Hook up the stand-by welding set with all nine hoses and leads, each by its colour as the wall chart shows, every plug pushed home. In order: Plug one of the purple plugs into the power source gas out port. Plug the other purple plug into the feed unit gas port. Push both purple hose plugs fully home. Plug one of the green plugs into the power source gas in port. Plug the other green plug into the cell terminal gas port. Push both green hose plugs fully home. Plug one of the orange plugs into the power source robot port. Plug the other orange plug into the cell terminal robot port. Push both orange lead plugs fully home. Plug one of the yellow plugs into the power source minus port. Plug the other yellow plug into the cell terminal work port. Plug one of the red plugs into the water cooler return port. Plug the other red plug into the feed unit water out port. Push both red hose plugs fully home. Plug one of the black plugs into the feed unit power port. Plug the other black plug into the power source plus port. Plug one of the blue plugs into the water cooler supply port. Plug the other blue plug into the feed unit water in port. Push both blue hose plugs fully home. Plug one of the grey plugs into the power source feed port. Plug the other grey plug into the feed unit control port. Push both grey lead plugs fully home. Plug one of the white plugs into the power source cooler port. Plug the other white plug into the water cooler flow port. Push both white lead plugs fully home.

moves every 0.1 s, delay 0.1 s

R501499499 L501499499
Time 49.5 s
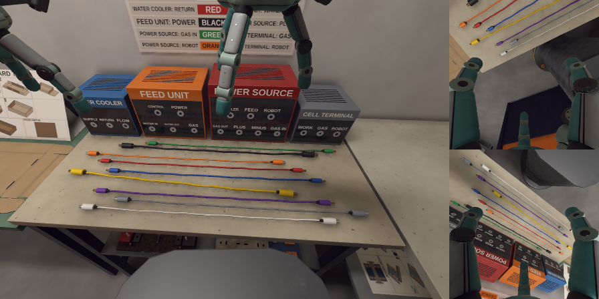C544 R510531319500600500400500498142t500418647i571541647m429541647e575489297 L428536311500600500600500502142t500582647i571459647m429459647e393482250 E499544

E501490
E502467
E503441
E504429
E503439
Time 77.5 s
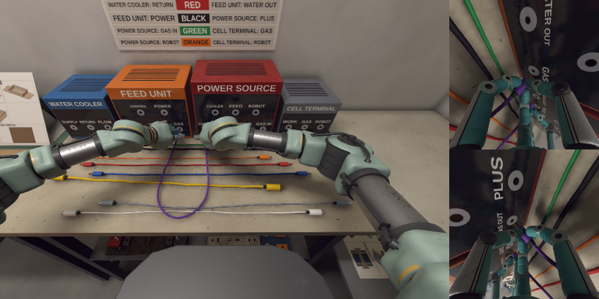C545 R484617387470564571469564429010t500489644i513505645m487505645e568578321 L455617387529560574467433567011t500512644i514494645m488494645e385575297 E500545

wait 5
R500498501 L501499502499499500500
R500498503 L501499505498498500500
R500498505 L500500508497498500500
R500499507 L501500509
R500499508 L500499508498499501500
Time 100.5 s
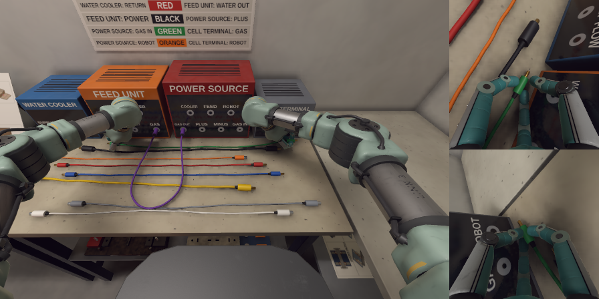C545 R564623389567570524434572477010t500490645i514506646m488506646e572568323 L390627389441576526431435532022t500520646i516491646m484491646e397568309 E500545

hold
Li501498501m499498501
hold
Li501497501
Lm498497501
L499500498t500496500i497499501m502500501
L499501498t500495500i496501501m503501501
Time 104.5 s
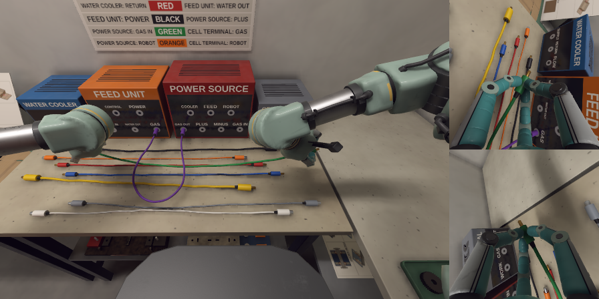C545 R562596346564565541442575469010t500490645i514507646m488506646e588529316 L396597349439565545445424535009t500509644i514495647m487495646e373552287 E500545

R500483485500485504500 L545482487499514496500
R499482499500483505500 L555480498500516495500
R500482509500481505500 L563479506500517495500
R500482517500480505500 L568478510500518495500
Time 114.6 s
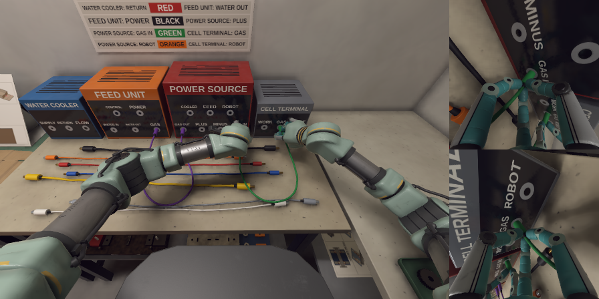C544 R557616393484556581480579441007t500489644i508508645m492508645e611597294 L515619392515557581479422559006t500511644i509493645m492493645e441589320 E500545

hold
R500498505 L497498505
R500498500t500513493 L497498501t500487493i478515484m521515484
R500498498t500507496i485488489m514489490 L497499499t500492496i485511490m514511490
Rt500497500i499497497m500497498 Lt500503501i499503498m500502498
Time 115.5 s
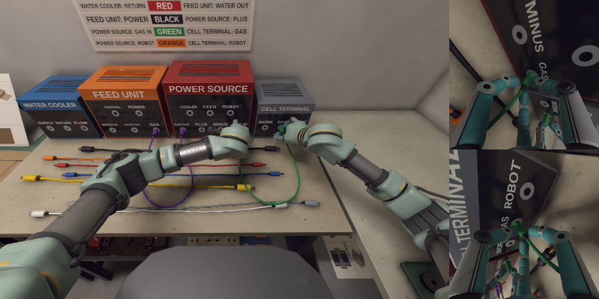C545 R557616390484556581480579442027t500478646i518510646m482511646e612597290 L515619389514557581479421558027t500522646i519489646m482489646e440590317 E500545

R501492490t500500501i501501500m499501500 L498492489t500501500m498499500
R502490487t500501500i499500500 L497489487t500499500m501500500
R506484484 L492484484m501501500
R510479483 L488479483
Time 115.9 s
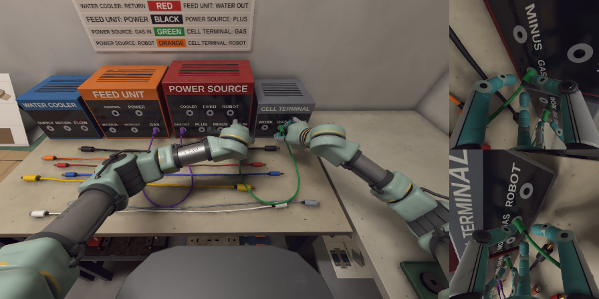C545 R557614387484556582480579442030t500477647i520512647m480512646e613597290 L514617387514556581479421558031t500523646i520488647m480488647e439590317 E500545

R512475483 L486476483
R511474485 L486474485
R508480489 L490480490
hold
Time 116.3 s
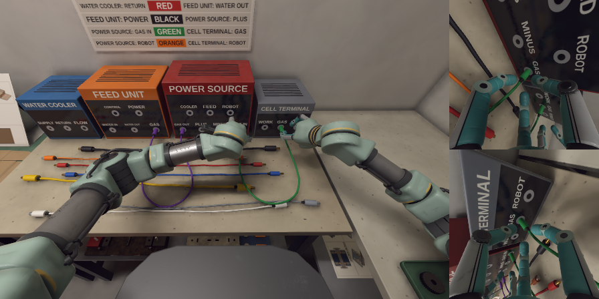C545 R562607382484556582480579442030t500477647i520511647m480512646e619592287 L510609382514556581479421558030t500523647i520488647m480489647e435588318 E500545

R501494497
hold
hold
hold
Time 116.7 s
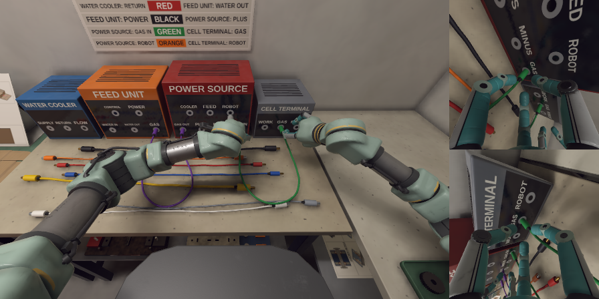C545 R562606382484556581480579442030t500477647i520511647m480512646e620591286 L510608382514556581479421558030t500523647i520488647m480489647e434588318 E500545

R499491496500501500500t500498500i502501500m499501500 L494491495500499500500t500502500i501500500m499499500
R499484492499503500500 L489483493500498500500
R499477489499505500500 L479475491499495500500
R498473487498508499500e495493511 L470470490498493500500
R498471486497510499500 L459466489497490500500
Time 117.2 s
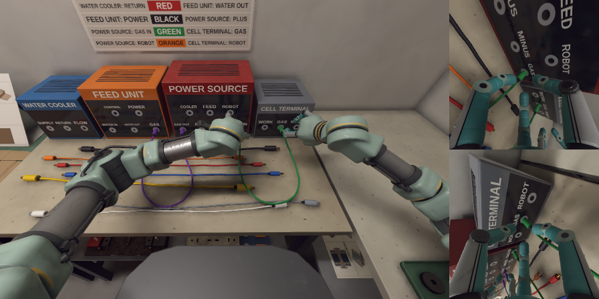C545 R562602380487556581478578442033t500475647i521512647m479512646e620589288 L506604380512557582478422558032t500525647i521488647m479488647e432586318 E500545

R497469485497513500500 L449464490497488500500
R498469485496514500500 L442463491496486500500
R498470485496515500500 L438463491496485500500
R498471485496516500500 L436464491496484500500
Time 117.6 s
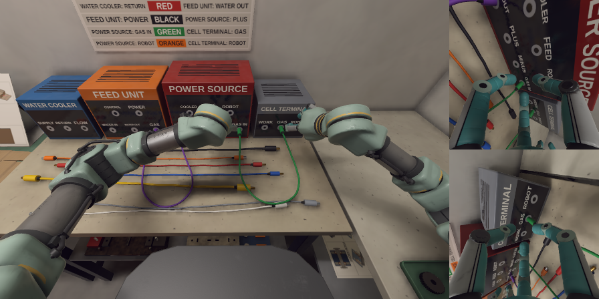C545 R562594376496559581471577443033t500475647i521512647m479512646e618587292 L493595378504559581471423557033t500525647i521488647m479488647e426583318 E500545

R498473485496517499500 L435465491496483500500
R498475484496518499500 L434469491495482500500
R498478483495519499500 L433473491495481500500
R498483482495520500500 L432479491495480501500e460457491
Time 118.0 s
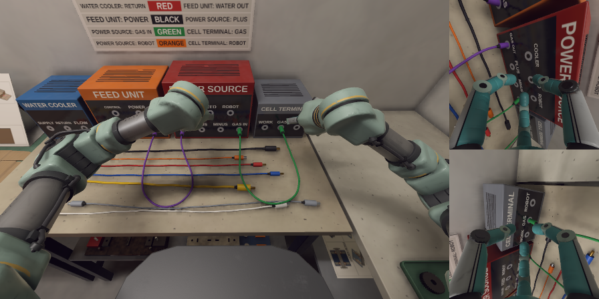C545 R562587372509562578462574445033t500475647i521512647m479513646e614580299 L474585375490563577462426555033t500525647i521488647m479488647e416574317 E500545

R497486482494521500500e487454523 L431485490494479501500e459454488
R497491481494522500500e489442520 L430491490494478501500e459455485
R498494481494523499500e489431518 L428495489494477500500e461458481
R499496480494524499500 L427497489494476500500
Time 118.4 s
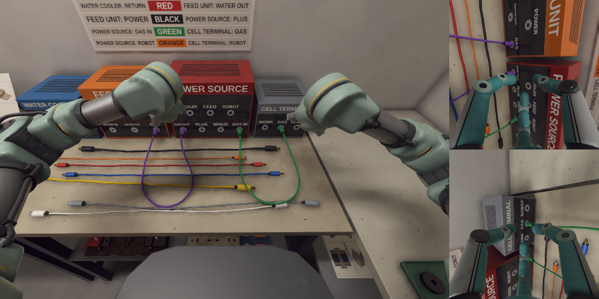C545 R562583366527567569450571451033t500475647i521512647m479513646e610562307 L450580372472567569450429549033t500525647i521488647m479488647e400557312 E500545

R500497479494525500500e481426512 L427498489494476500500
R501497479494525500500e478429509 L428498489493476500500
R501498479494525500500e473433507 L428498489493476500500
R501498479493525500500e471441505 L428498489493476500500e475479478
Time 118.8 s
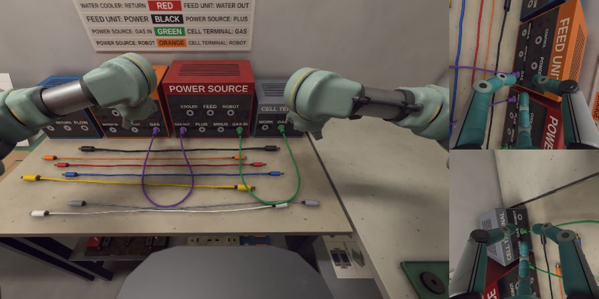C545 R562582361541570558440569459033t500475647i521512647m479513646e606544310 L430580369458571557440431541033t500525647i521488647m479488647e392551307 E500545

R501498479493525500500 L428498489494476500500e477480478
R501498480493525500500 L429499490494476500500e480484480
R501499481494524500500 L430500491494477500500e483493483
R501501484494523500500 L433503492494478500500e486500486
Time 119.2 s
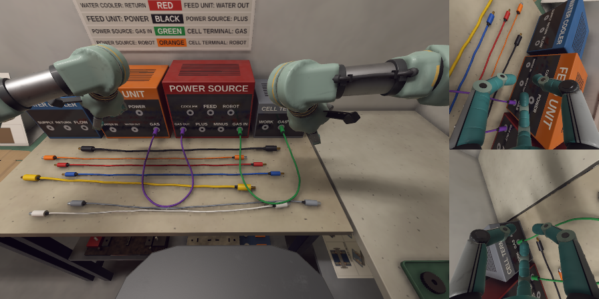C545 R563582353556574538430566473033t500475647i521512647m479513646e596524311 L405580366445574538430434527033t500525647i521488647m479488647e383544298 E500545

R501504486495522500500 L434505493495479500500e488504488
R501507490495520500500 L438509494495481501500e491510492
R500509493495519500500 L441511496496482501500
R501510497496517500500 L444515497496484501500
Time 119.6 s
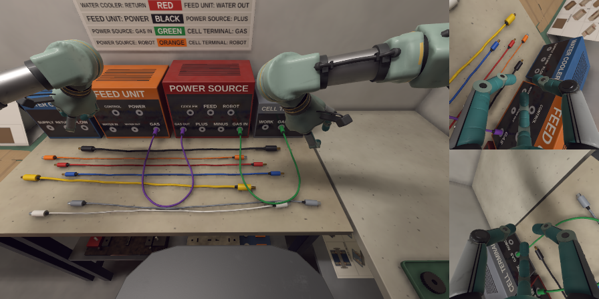C545 R564583349562575522426565485033t500475647i521512647m479513646e591520312 L387582364439576522425436516033t500525647i521488647m479488647e380544295 E500545

R501512499496516500500 L448516499496485500500
R501512499497513500500 L455515499497487500500
R501510499497511500500 L462512499497489500500
R502507499498508500500 L472509499498492501500
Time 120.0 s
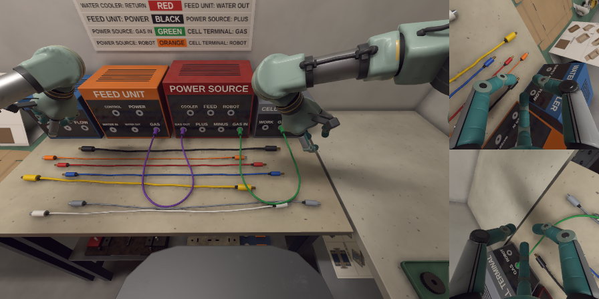C545 R564587348565576507424565495033t500475647i521512647m479513646e586520314 L371587363437577508423436507033t500525647i521488647m479488647e379549294 E500545

R502504499499506501500 L480506498499494501500
R502502499499504501500
hold
R501500499
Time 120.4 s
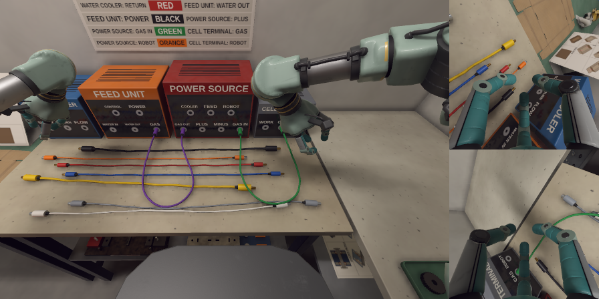C545 R564589348565576501424565500033t500475647i521512647m479513646e584521315 L362590363436577502423436502033t500525647i521488647m479488647e379551294 E500545

R501499499500500500500
hold
R501499499
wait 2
R502500498
R503500498 L503498498
hold
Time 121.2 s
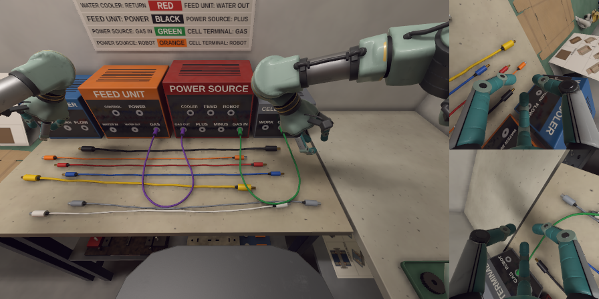C545 R564590348565576500424565500033t500475647i521512647m479513646e584521315 L362590363436577502423436501033t500525647i521488647m479488647e379551294 E500545

hold
hold
L502497499
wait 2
R501499499 B500502500
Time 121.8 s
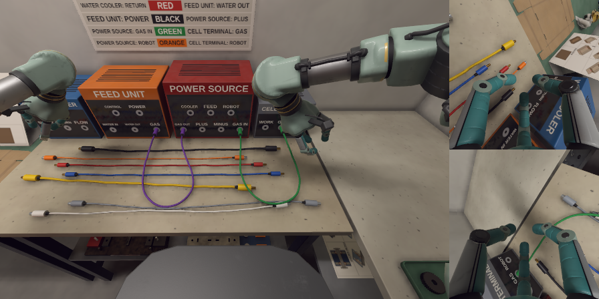C545 R564590348565576500424565500033t500475647i521512647m479513646e584521315 L363590363436577502423436501033t500525647i521488647m479488647e379551294 E500545

B500511500
B500526500
B500538500
L493503498 B500542500
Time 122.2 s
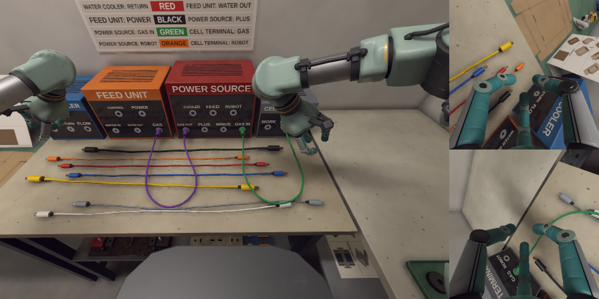C545 R563590348564577500423564500033t500475647i521512647m479513646e583521315 L362589363435576502424435501033t500525647i521488647m479488647e378551294 E500545

B500537501
B500524500
hold
hold
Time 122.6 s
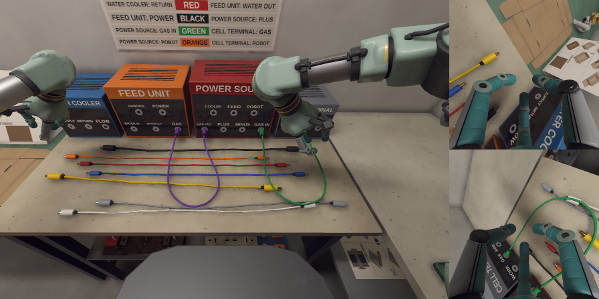C545 R566589348566575500425566500033t500475647i521512647m479513646e589521315 L364592363437577502423437501033t500525647i521488647m479488647e383551294 E500545

hold
hold
hold
hold
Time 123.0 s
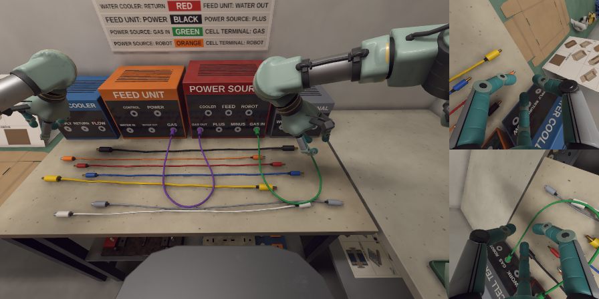C545 R564590348565576500424565500033t500475647i521512647m479513646e583521315 L362590363435576502424435501033t500525647i521488647m479488647e377551294 E500545

hold
hold
hold
L503505499
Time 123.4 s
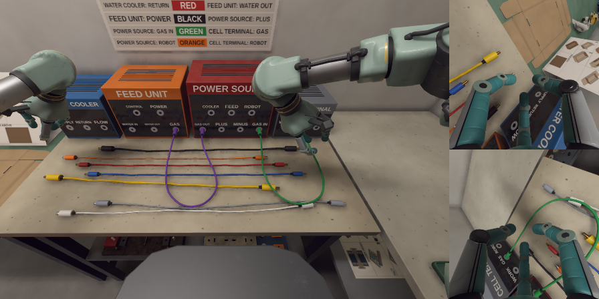C545 R565590348565576500424565500033t500475647i521512647m479513646e585521315 L363590363436577502423436501033t500525647i521488647m479488647e379551294 E500545

R500499499 L501516498
L500529498
L500536499
L501542499
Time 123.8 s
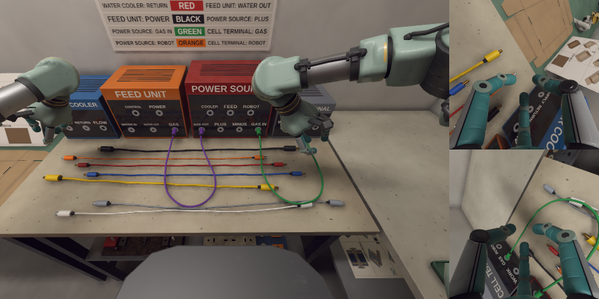C545 R564590348565576500424565500033t500475647i521512647m479513646e584521315 L363595363436577502423436501033t500525647i521488647m479488647e379553294 E500545

L502545499
L503542499
L502537499500500501500
L502527499
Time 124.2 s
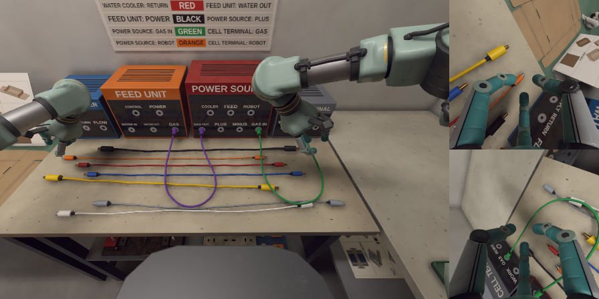C545 R564590348565576500424565500033t500475647i521512647m479513646e584521315 L363609363436577502424436501033t500525647i521488647m479488647e379560294 E500545

L501518499
L502510498500500500500
hold
hold
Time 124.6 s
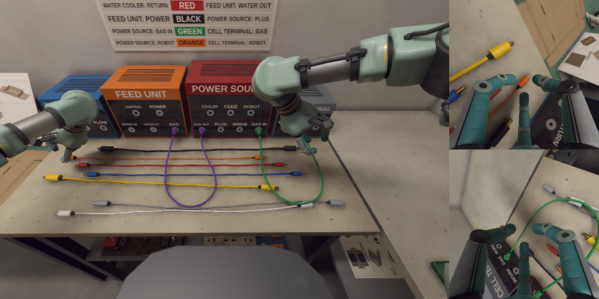C545 R564590348565576500424565500033t500475647i521512647m479513646e584521315 L363615363435576501424435501033t500525647i521488647m479488647e380563295 E500545

hold
L501498499
hold
L500499500t500496500i497501500m503501500
L497503503t500497499i496502499m504502499
L493508507500499500500t500497500i497501500m502501500
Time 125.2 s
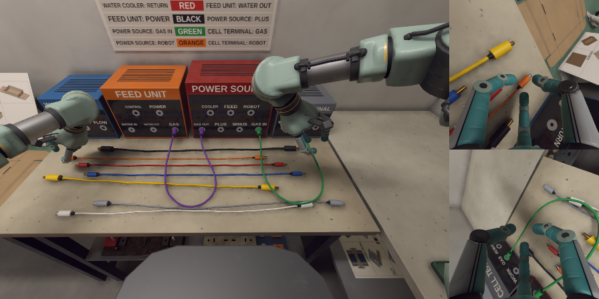C545 R564590348565576500424565500033t500475647i521512647m479513646e584521315 L363616363435576501424435501028t500522646i519489647m481489646e380564295 E500545

L488515512t500497499i496502499m503502499
L485520515500498500500t500494498i493504497m507504497
L486523515t500500501i501500500m500500501
L490523511t500502501i502499501m498499501
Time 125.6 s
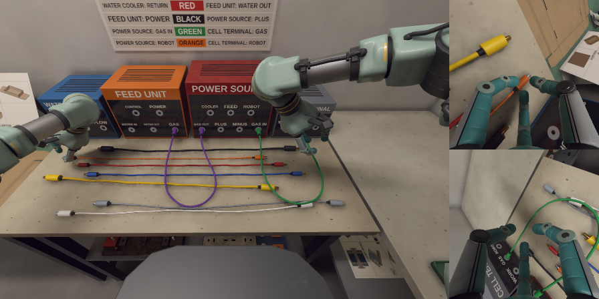C545 R564590348565576500424565500033t500475647i521512647m479513646e584521315 L359622367436577500423436500018t500518645i514492645m486491645e384567298 E500545

L495519506
L498513502
L500507500
Lt500496500i497502500m503502500
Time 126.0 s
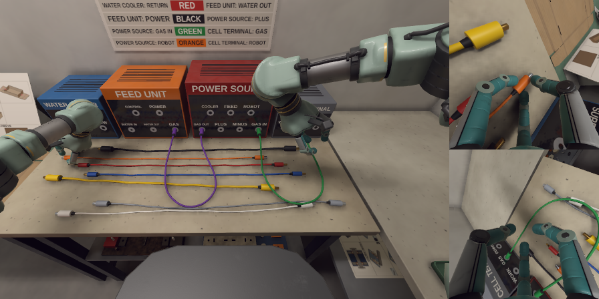C545 R564590348565576500424565500033t500475647i521512647m479513646e584521315 L357627369436576500424436500025t500521647i518490646m482490646e386570300 E500545

L501502498t500495500i496502500m504502500
Lt500495500
Lt500495500i496501500m504501500
Lt500497500i499498500m500498500
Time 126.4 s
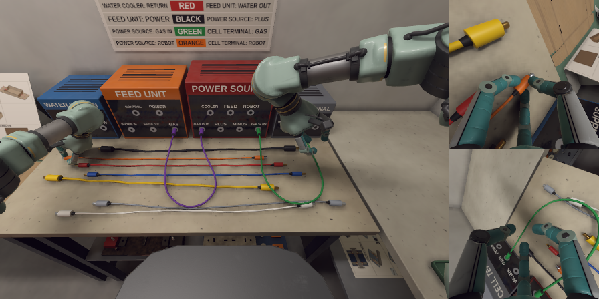C545 R564590348565576500424565500033t500475647i521512647m479513646e584521315 L357628370435576500424435500016t500516647i515494646m485493646e386570300 E500545

Lt500496498i495501498m505501498
Lt500493496i490503495m509503495
Lt500491495i487505494m513505494
hold
L502497498500500501500
L502494498500500502500
L503491499500500504500t500493497
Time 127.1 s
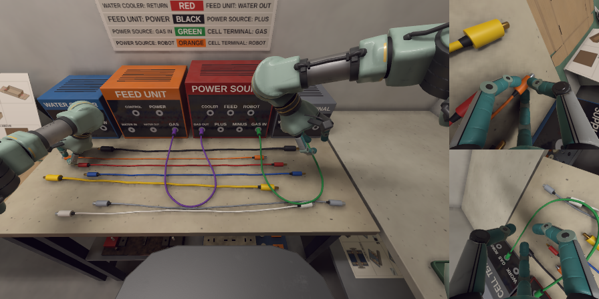C545 R564590348565576500424565500033t500475647i521512647m479513646e584521315 L357628369435576500424435500013t500514645i514494646m486494646e386570300 E500545

L504488499500500506500
L504485499500500507500t500498499i487505494m513505494
L505485498500500507500i487505493m513505493
L504488498i487504493m513504493
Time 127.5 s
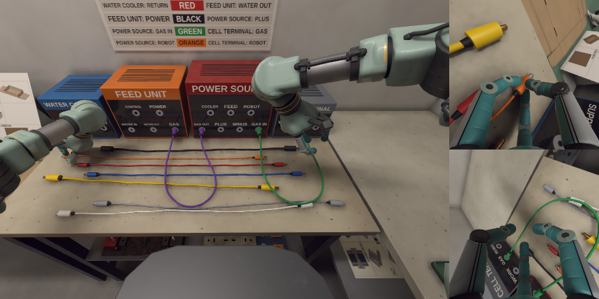C545 R564590348565576500424565500033t500475647i521512647m479513646e584521315 L358626369431573500427431500011t500511644i514494646m486494646e387570300 E500545

hold
Li486503493
hold
Lm514503493
